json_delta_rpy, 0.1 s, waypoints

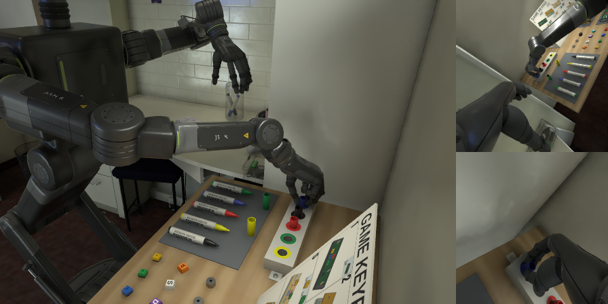R 636 134 45, 4 4 -100, 88 47 5, 10, tips 14 32 124, 24 56 125, 6 57 125, -10 43 56, -22 42 51. L 337 274 266, 0 -1 -100, -91 42 0, 96, tips 15 12 123, 21 -106 124, 4 -106 125, -13 -107 122, -28 -104 102. Base. Camera 778 -550 513, -42 79 -45, 88 47 1

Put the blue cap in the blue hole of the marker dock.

{"right": {"position": {"x": 0.1, "y": -0.1, "z": 1.0}, "rotation": {"roll": 0.7, "pitch": -0.7, "yaw": -0.3}, "grip": 0.00, "thumb": {"thumb_x": 0.0, "thumb_y": -1.0, "thumb_z": 0.0}, "ring": {"ring_x": -0.2, "ring_y": -0.5, "ring_z": -0.4}, "little": {"little_x": 0.7, "little_y": -1.0, "little_z": 0.7}}, "left": {"position": {"x": -0.2, "y": 0.1, "z": -0.1}, "rotation": {"roll": 0.0, "pitch": -0.1, "yaw": 0.0}}, "base": {"forward": 0.0, "left": -0.2, "turn_left": 0.0}}
